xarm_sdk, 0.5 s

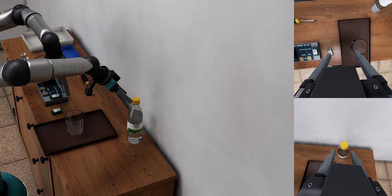R 579 -338 235, 64 0 -77, -1 -100 -1, 50. L 394 -110 183, 17 -5 -98, 0 -100 5, 80. Camera 19 -1542 1160, 39 72 -57, 89 -45 5
right.set_servo_cartesian([578.9, -337.8, 235.4, -179.4, -39.7, -0.9])
right.set_gripper_position(528)
left.set_servo_cartesian([393.6, -110.4, 183.3, 177.0, -9.7, 0.4])
left.set_gripper_position(850)

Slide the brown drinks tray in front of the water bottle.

right.set_servo_cartesian([476.7, -323.2, 175.4, -179.3, -29.4, -0.4])
left.set_servo_cartesian([393.8, -110.5, 183.1, 177.0, -9.7, 0.4])
